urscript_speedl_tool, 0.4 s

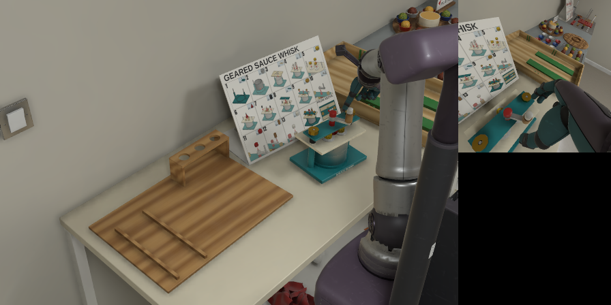R 346 998 1513, -32 94 13, 54 8 84, 67, tips 15 6 125, 24 88 126, 7 87 126, -10 41 65, -22 40 58. Base. Camera 1248, -1 62 79, 100 1 0

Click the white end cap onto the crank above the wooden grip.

speedl(in_tool([-0.009, -0.013, -0.003, 0.04, 0.49, 0.50]), a=5)
rq_move(78)
set_thumb([0.000, 0.000, 0.000])
set_index([0.000, 0.000, 0.000])
set_middle([0.000, 0.000, 0.000])
set_ring([0.000, -0.003, 0.000])
set_little([0.000, 0.000, 0.000])
set_base([0.000, 0.000, 0.000])
